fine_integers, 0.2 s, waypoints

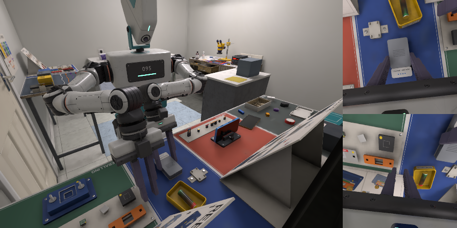R 661 -205 62, 33 2 -95, -14 99 -2, 21. L 550 -96 23, 36 5 -93, 13 -99 0, 55. Base. Camera 939 -284 457, -78 41 -48, 48 88 -1
66103,-20537,6180,-1999,28013,-24,2055,55012,-9622,2328,-30591,-1958,-5776,5520,0,0,0

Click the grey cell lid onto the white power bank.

66242,-20579,6032,-1996,28039,-9,2055,55023,-9617,981,-30672,-1972,-5632,4563,8,-2,-1
